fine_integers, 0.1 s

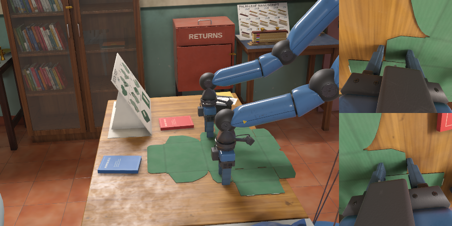R 597 -272 15, 0 7 -100, -1 -100 -7, 50. L 596 75 14, 0 -7 -100, 0 -100 7, 51. Base. Camera 831 1241 788, -4 -91 -41, -100 6 -4
59650,-27163,1460,-30666,112,12,5017,59614,7457,1449,30716,32,2,5090,0,0,0

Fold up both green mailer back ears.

59662,-26719,1226,-30563,85,53,4968,59634,6777,1212,30541,23,1,4992,18,-16,-5
